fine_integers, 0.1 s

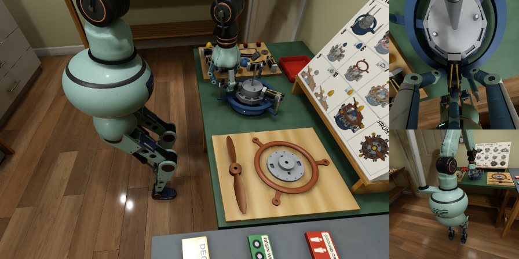R 339 -136 867, 5 0 -100, -77 -64 -4, 36, tips 0 -26 146, 22 14 146, -22 13 146. Base. Camera 194 -765 1342, 3 67 -74, 100 -8 -4
33885,-13617,86728,-28241,13280,-681,3590,0,-2637,14592,2246,1358,14634,-2167,1291,14565,0,0,0

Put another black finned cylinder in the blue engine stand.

33604,-13498,86896,-28241,13277,-680,3751,0,-2733,14692,2269,1358,14629,-2253,1323,14591,3,-16,0
